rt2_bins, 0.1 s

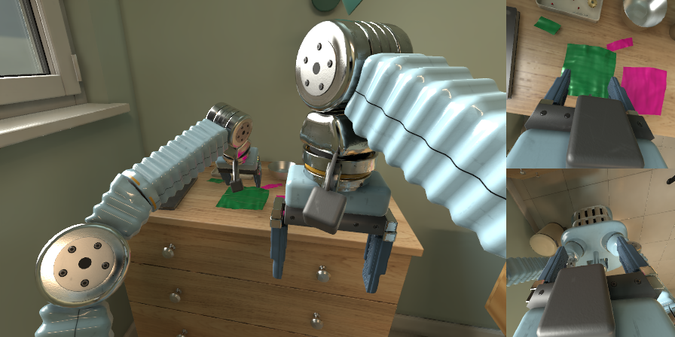R 312 -15 941, 0 0 -100, 0 -100 0, 94. L 676 172 873, 58 3 -81, 4 -100 0, 72. Camera 63 19 1170, 90 18 -38, 20 -98 0

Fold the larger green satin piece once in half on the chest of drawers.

0 128 128 128 128 128 128 0 131 128 126 128 128 128 60
